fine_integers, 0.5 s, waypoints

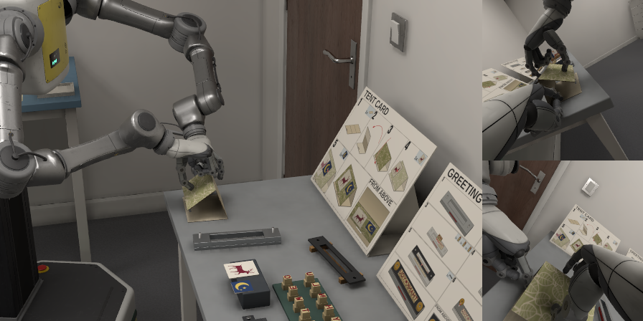R 572 -268 72, 26 7 -96, 93 24 27, 41, tips 13 11 130, 16 90 132, 7 47 80, -11 43 71. L 543 -155 -9, 6 -23 -97, -49 84 -23, 0, tips 27 -85 102, 31 -120 130, 5 -44 71, -11 -41 63. Base. Camera 832 -2085 969, -8 91 -42, 100 9 -1
57207,-26776,7215,18063,23405,3277,4134,1251,1113,12977,1642,9035,13159,663,4700,8020,-1074,4304,7117,54269,-15452,-880,-7954,30151,-3771,0,2727,-8549,10153,3102,-12037,13021,540,-4355,7052,-1061,-4083,6295,0,0,0

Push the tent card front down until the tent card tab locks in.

57342,-26788,7017,17989,23275,3455,4143,1238,1122,13051,1646,9034,13162,661,4703,8025,-1076,4303,7125,54200,-15189,-1482,-7966,30207,-3338,0,2732,-8532,10195,2898,-10214,13528,564,-4322,6990,-1059,-4086,6286,-4,-13,0
